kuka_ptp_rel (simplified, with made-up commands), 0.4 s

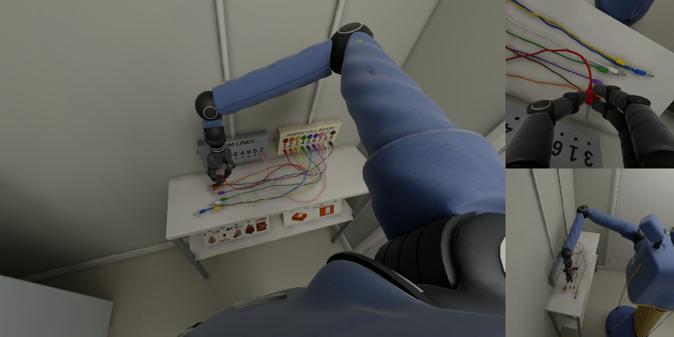R joints 97 31 -112 112 -71 -4 66, 686 -111 130, 4 0 -100, -24 97 -1, 7, tips 0 -16 176, 15 14 178, -15 14 178. Torso joints 840. Base. Head -22 48. Camera 131 -35 794, 62 -25 -75, -37 -93 0

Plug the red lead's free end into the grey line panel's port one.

PTP_REL {A1 -0.57, A2 -2.56, A3 0.40, A4 -1.31, A5 -0.81, A6 -0.38, A7 20.40}
GRIP(0.0)
